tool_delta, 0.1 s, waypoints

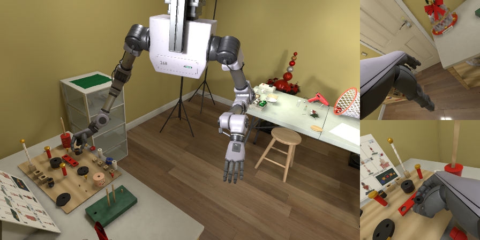R -535 830 979, -5 65 -76, -99 6 12, 20, tips 15 28 124, 22 62 125, 5 63 125, -12 42 57, -28 39 52. L 271 673 707, 8 99 -13, 34 9 94, 96, tips 15 12 123, 26 -105 124, 5 -106 125, -16 -106 122, -40 -102 103. Base. Camera 898, 4 51 86, 100 -7 0

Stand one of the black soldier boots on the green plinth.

R528496502499516521485t501517495i499491497m500491496r500501499l500500500 L499500500 B500500500
